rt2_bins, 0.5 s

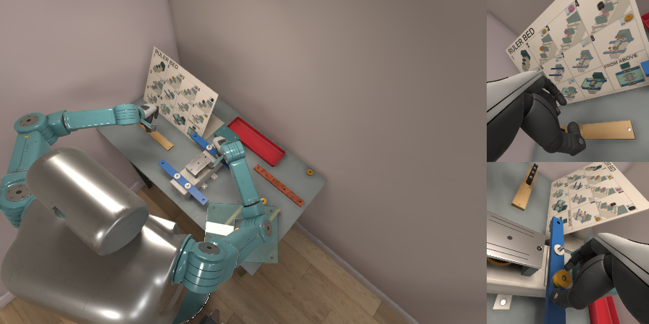R 521 -114 98, 0 0 -100, 78 63 1, 26, tips 15 18 124, 15 75 125, 7 44 71. L 542 185 151, 0 0 -100, -99 -11 0, 21, tips 17 -22 106, 17 -72 107, 6 -43 74. Base. Camera 19 -303 1120, 44 7 -90, 30 -95 7

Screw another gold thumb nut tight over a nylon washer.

0 119 90 147 119 120 126 187 128 128 128 128 128 128 128 128 128 128 128 128 128 128 128 199 128 128 128 128 128 128 128 128 128 128 128 128
